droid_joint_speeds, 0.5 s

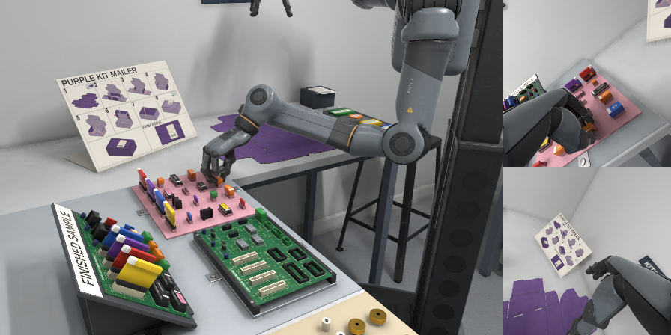R joints 49 74 -17 116 -110 93 -136, 508 -196 1239, 0 0 -100, 100 0 0, 96, tips 17 -13 122, 29 106 123, 6 107 125, -18 107 121. L joints -4 13 -16 104 -26 -77 66, 517 306 879, 8 5 -100, -69 -72 -9, 10, tips 17 -33 123, 25 -60 125, 6 -59 124, -13 -40 64. Torso joints 754. Base. Camera 159 1225 1342, 26 -88 -41, -96 -28 0

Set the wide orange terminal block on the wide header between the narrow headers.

[0.00, 0.00, 0.00, 0.01, 0.00, 0.00, 0.01, 0.00, 0.000, 0.000, 0.000, 0.000, 0.000, 0.000, 0.000, 0.000, 0.000, 0.000, 0.000, 0.000, -0.14, 0.06, 0.13, 0.34, 0.11, -0.12, -0.19, 1.00, 0.002, 0.001, 0.001, 0.000, 0.002, -0.001, 0.000, 0.004, -0.001, 0.000, 0.000, -0.009, 0.000, 0.000, 0.000, 0.000]
